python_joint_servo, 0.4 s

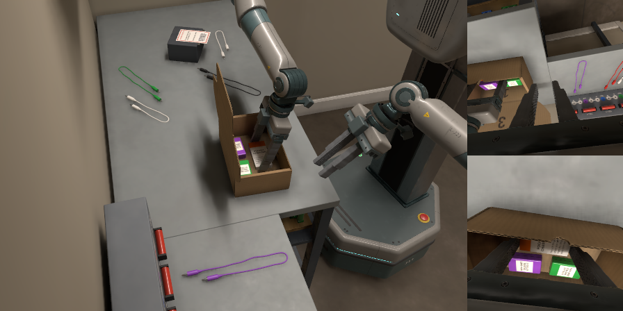R joints 82 14 -106 98 65 -77 107, 612 -17 22, 25 -8 -97, 30 95 0, 98. L joints 56 54 -64 137 40 -81 59, 572 201 158, 61 -20 -77, 30 95 -1, 29. Torso joints 726. Base. Camera 1112 706 983, -33 -58 -74, -87 49 1
right.servo_j([1.438, 0.251, -1.853, 1.703, 1.128, -1.349, 1.868])
right.gripper.move(0.098)
left.servo_j([0.972, 0.934, -1.124, 2.398, 0.696, -1.417, 1.033])
left.gripper.move(0.029)
torso.move(0.726)
base.move(0.000, 0.000, 0.000)

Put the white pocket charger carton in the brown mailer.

right.servo_j([1.438, 0.250, -1.853, 1.704, 1.129, -1.350, 1.868])
right.gripper.move(0.113)
left.servo_j([0.972, 0.937, -1.124, 2.398, 0.698, -1.414, 1.032])
left.gripper.move(0.036)
